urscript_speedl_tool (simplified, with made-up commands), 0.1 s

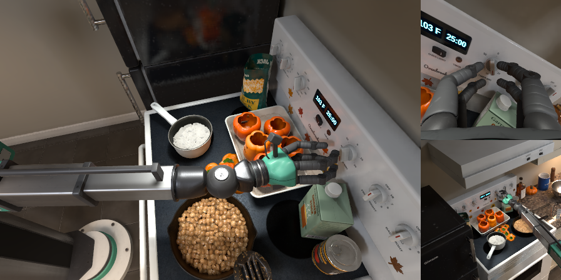R 231 449 257, 98 1 22, 19 -47 -86, 22, tips 18 -20 147, 18 18 146, -18 19 146, -18 -17 146. Camera 683, -6 81 58, 100 8 0

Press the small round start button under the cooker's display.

speedl(in_tool([0.023, -0.098, -0.012, 0.37, 0.06, -0.14]), a=5)
rq_move(203)
set_thumb([0.000, 0.000, 0.000])
set_index([0.000, 0.000, 0.000])
set_middle([0.000, 0.000, 0.000])
set_ring([0.000, 0.000, 0.000])
